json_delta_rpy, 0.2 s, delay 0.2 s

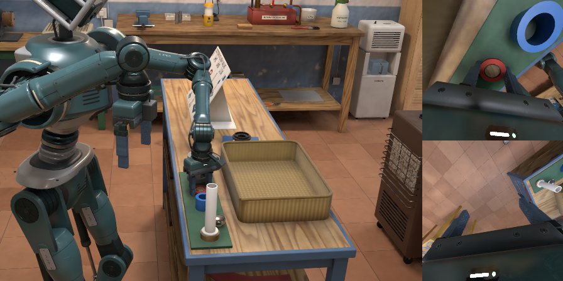R 411 -405 417, 0 0 -100, 0 100 0, 110. L 406 141 23, -1 -1 -100, -67 -74 1, 49. Base. Camera 814 -1334 899, -23 88 -41, 96 27 4

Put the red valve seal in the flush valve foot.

{"left": {"position": {"x": 0.7, "y": -0.9, "z": 21.5}, "grip": 0.35}}
